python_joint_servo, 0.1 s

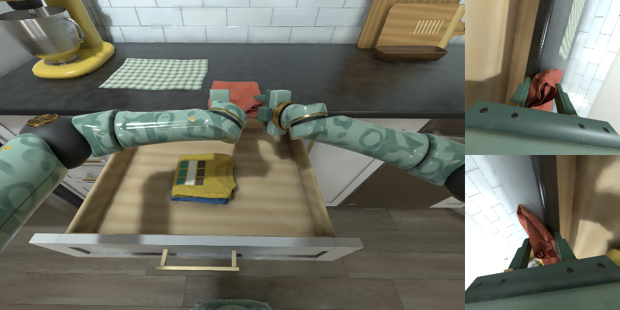R joints 81 39 -79 108 32 -57 -1, 656 -78 185, 83 39 -39, -42 -1 -91, 46. L joints 91 16 -89 98 49 -111 34, 655 46 187, 89 15 -43, 43 1 90, 46. Torso joints 227. Base. Head 0 50. Camera 193 0 506, 64 0 -77, 0 -100 0
right.servo_j([1.414, 0.674, -1.373, 1.890, 0.564, -0.997, -0.015])
right.gripper.move(0.046)
left.servo_j([1.580, 0.271, -1.562, 1.705, 0.853, -1.934, 0.597])
left.gripper.move(0.046)
torso.move(0.227)
base.move(0.000, 0.000, 0.000)
head.move(0.000, 0.873)

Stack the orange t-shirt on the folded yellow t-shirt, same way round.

right.servo_j([1.421, 0.674, -1.371, 1.891, 0.575, -1.001, -0.018])
left.servo_j([1.583, 0.271, -1.557, 1.706, 0.858, -1.936, 0.594])
